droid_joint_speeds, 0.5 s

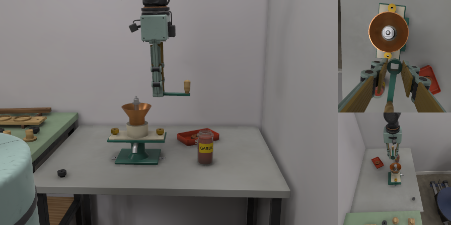R joints 63 46 94 -1 39 75, 407 -751 246, 0 -2 -100, 68 -74 1, 33. Torso joints 150. Base. Camera -550 45 512, 72 -64 -27, -66 -75 -1

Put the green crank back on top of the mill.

[-0.14, -0.10, 0.19, 0.01, -0.09, -0.06, 1.00, 0.000, 0.000, 0.000, 0.000]
